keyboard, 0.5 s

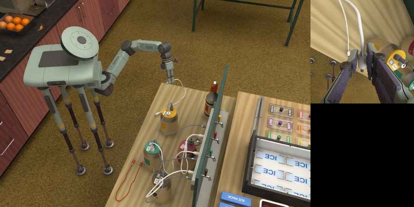R 47 1526 1587, 14 93 -34, 39 -37 -85, 16. Base. Camera 1822, -3 75 67, 100 4 0

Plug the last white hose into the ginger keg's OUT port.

> d42 r111 w39 k7 e1 l8 x16
